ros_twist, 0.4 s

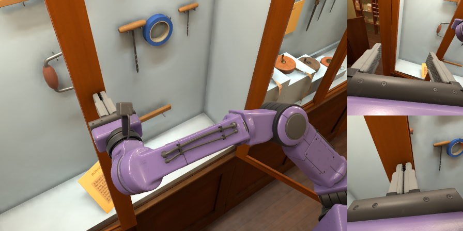R 674 -222 1484, 64 -77 0, -77 -64 0, 6. L 490 261 1463, 88 -48 -7, -48 -87 -6, 94. Camera 416 207 1947, 14 -66 -74, -98 -21 0

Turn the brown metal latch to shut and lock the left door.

right_twist: {linear: {x: 0.061, y: -0.071, z: 0.000}, angular: {x: 0.00, y: 0.00, z: 0.18}}
right_gripper: {position: 0.000}
left_twist: {linear: {x: 0.000, y: 0.000, z: 0.000}, angular: {x: 0.00, y: 0.00, z: 0.00}}
left_gripper: {position: 0.094}
